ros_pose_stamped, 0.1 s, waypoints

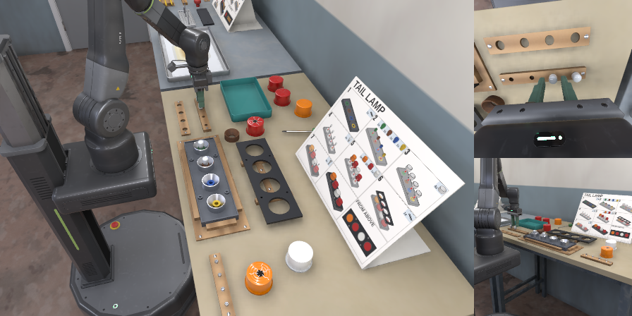R 374 165 47, -1 0 -100, 1 100 0, 32. Base. Camera 236 -892 760, 18 70 -69, 97 -25 0
pose: {position: {x: 0.3737, y: 0.1651, z: 0.0470}, orientation: {x: -0.003, y: -1.000, z: 0.000, w: 0.003}}
gripper: {position: 0.0319}
base: {forward: 0.0000, left: 0.0000, turn_left: 0.000}

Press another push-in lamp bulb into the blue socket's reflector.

pose: {position: {x: 0.3739, y: 0.1648, z: 0.0392}, orientation: {x: -0.006, y: -1.000, z: 0.000, w: -0.001}}
base: {forward: 0.0006, left: 0.0003, turn_left: 0.000}
